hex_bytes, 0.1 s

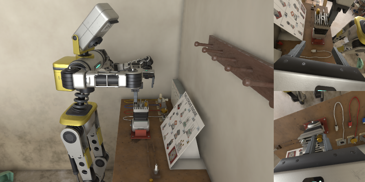R -3 608 1331, 1 100 0, 5 0 100, 25. L 62 579 1504, -12 64 -76, -99 0 16, 90. Base. Camera 830, 0 38 92, 100 -1 0

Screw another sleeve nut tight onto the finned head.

800800800800800800F9F8008008008008008002E4800800800
